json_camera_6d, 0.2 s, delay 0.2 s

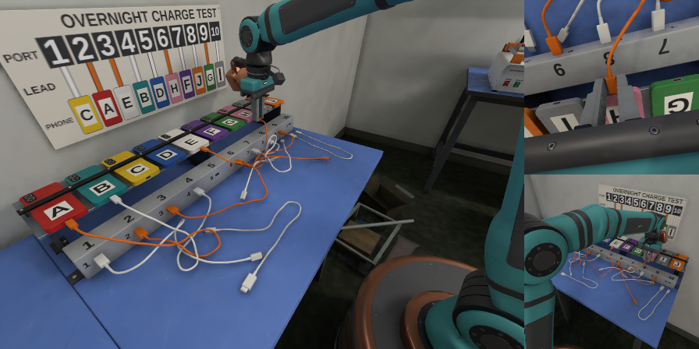R -14 -187 745, -2 79 61, -58 49 -66, 14. Camera 403, -2 -80 -59
{"arm": {"position": [-0.014, -0.187, 0.745], "rotation": [0.817, 0.365, -0.445, -0.576, 0.488, -0.656], "gripper": 0.014}}

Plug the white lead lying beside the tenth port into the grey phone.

{"arm": {"position": [-0.013, -0.195, 0.740], "rotation": [0.817, 0.378, -0.435, -0.576, 0.492, -0.653], "gripper": 0.021}}
